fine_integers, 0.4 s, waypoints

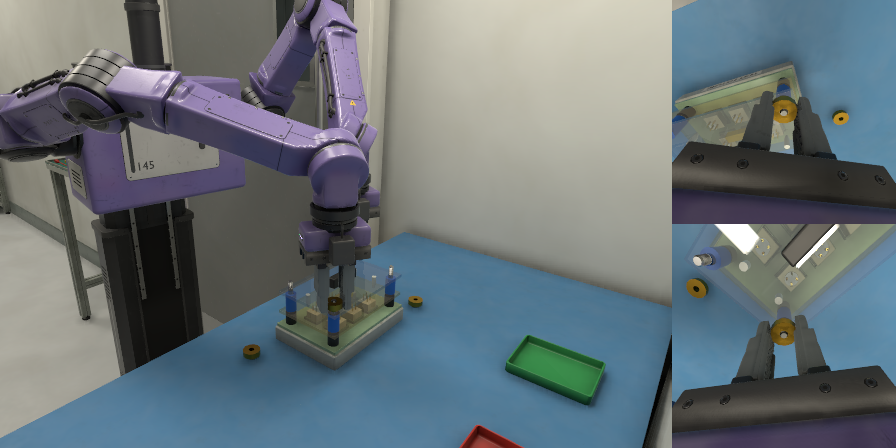R 594 33 109, 0 0 -100, 42 91 0, 25. L 478 173 107, 0 0 -100, 32 95 1, 25. Base. Camera 1050 -369 457, -70 62 -35, 66 75 1
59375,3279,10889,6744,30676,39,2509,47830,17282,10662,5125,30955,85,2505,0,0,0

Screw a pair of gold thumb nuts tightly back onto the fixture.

59388,3287,10869,15816,27132,30,0,47847,17301,10640,14394,27888,63,0,-1,0,0
